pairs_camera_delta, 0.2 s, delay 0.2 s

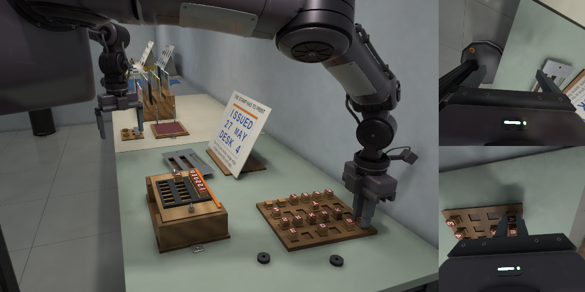R 318 163 719, 1 93 36, 26 34 -90, 17. L -305 -47 1008, 1 93 36, 82 -21 53, 110. Base. Camera 1203, -1 -93 -36

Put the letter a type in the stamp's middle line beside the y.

R: position x=-10 y=-34 z=-11 rotation rx=+0.0 ry=-1.0 rz=-0.3 grip=-17 | L: position x=+0 y=+0 z=+0 | base forward=+0 left=+0 turn_left=+0.0
